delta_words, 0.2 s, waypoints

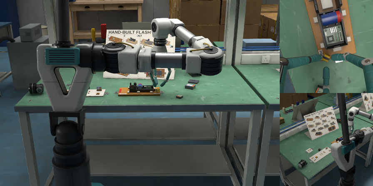R 80 539 1547, -4 100 3, 71 1 71, 25, tips 0 -19 200, 16 9 200, -17 9 200. Base. Camera 1398, -1 35 94, 100 2 0

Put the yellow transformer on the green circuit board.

R left 1 up 1 tipnear 2 ccw 3 tipright 2 close 1t500500500i500500500m500500500 B500500500
